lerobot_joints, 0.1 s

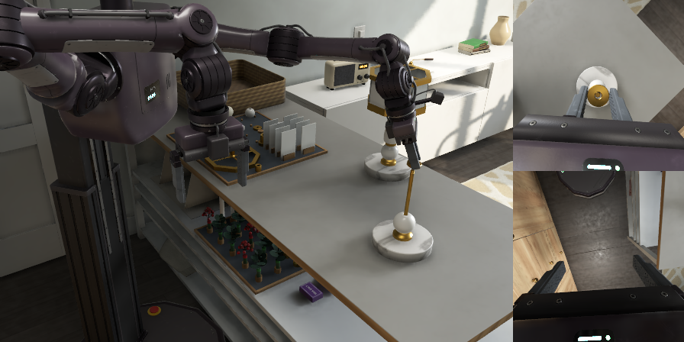R joints 159 55 -142 125 -79 33 -169, 383 -279 1121, 0 0 -100, 69 72 0, 110. L joints 81 16 -63 38 -76 -32 -77, 733 180 1000, 36 2 -93, 2 -100 -1, 35. Torso joints 766. Base. Camera 710 -1023 1594, -27 83 -48, 95 31 -1
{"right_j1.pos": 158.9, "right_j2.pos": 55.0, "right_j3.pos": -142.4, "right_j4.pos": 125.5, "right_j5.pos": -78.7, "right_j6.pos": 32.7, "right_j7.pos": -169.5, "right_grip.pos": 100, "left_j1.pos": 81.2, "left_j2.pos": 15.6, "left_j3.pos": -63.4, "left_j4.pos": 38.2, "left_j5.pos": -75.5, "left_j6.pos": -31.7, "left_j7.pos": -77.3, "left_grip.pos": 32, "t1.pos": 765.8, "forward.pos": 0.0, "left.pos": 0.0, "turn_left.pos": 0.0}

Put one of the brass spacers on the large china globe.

{"right_j1.pos": 158.9, "right_j2.pos": 55.0, "right_j3.pos": -142.4, "right_j4.pos": 125.5, "right_j5.pos": -78.7, "right_j6.pos": 32.7, "right_j7.pos": -169.5, "right_grip.pos": 100, "left_j1.pos": 81.0, "left_j2.pos": 15.7, "left_j3.pos": -63.4, "left_j4.pos": 38.3, "left_j5.pos": -75.3, "left_j6.pos": -31.7, "left_j7.pos": -77.3, "left_grip.pos": 1, "t1.pos": 765.8, "forward.pos": 0.1, "left.pos": -0.2, "turn_left.pos": 0.0}
